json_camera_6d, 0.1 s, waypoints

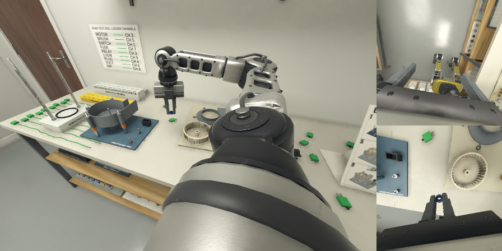R -74 -63 576, 0 79 61, 99 -6 8, 16. L -304 117 -76, 0 79 62, 40 -56 72, 110. Base. Head -66 38. Camera 488, 0 -79 -61
{"right": {"position": [-0.074, -0.063, 0.576], "rotation": [-0.106, -0.611, 0.784, 0.994, -0.064, 0.084], "gripper": 0.016}, "left": {"position": [-0.304, 0.117, -0.076], "rotation": [-0.914, -0.250, 0.319, 0.405, -0.563, 0.721], "gripper": 0.110}, "base": [0.000, 0.000, 0.000], "head": [-1.153, 0.662]}

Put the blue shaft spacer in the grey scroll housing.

{"right": {"position": [-0.074, -0.063, 0.576], "rotation": [-0.112, -0.611, 0.784, 0.994, -0.066, 0.090], "gripper": 0.000}, "left": {"position": [-0.304, 0.118, -0.076], "rotation": [-0.914, -0.249, 0.320, 0.405, -0.563, 0.720], "gripper": 0.110}, "base": [0.062, 0.001, 0.015], "head": [-1.139, 0.658]}
